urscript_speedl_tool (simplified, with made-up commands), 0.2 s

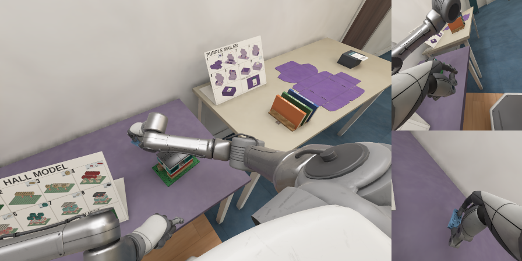R -264 700 530, -9 99 6, -85 -11 52, 20, tips 16 26 122, 17 76 123, 7 48 68, -11 46 61. L -89 651 122, 10 99 -3, -46 2 -89, 0, tips 27 -85 102, 31 -119 131, 5 -43 71, -11 -40 63. Base. Camera 779, 0 75 66, 100 0 0

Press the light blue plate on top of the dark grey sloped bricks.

right: speedl(in_tool([-0.028, -0.126, -0.115, -0.01, 0.08, -0.72]), a=5)
right: rq_move(242)
right: set_thumb([0.000, 0.000, 0.000])
right: set_index([0.000, 0.000, 0.000])
right: set_middle([0.000, 0.000, 0.000])
right: set_ring([0.000, 0.000, 0.000])
left: speedl(in_tool([0.000, 0.000, 0.000, 0.00, 0.00, 0.00]), a=5)
left: rq_move(255)
left: set_thumb([0.000, 0.000, 0.000])
left: set_index([0.000, 0.000, 0.000])
left: set_middle([0.000, 0.000, 0.000])
left: set_ring([0.000, 0.000, 0.000])
set_base([0.000, 0.000, 0.00])
